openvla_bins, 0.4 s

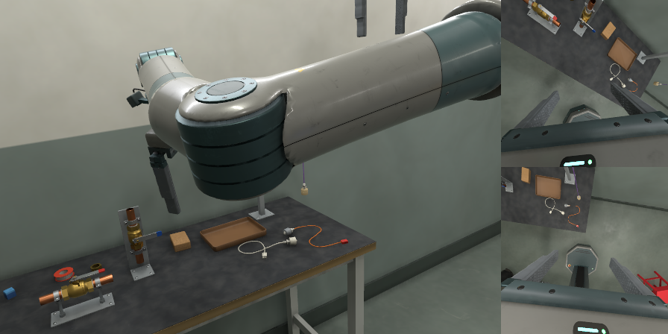R 343 -358 932, 9 95 29, 88 -21 43, 128. L -132 43 768, 9 82 57, 33 -56 76, 128. Camera 585, -9 -95 -29

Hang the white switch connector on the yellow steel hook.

128 128 128 128 128 128 255 162 160 197 142 114 113 255
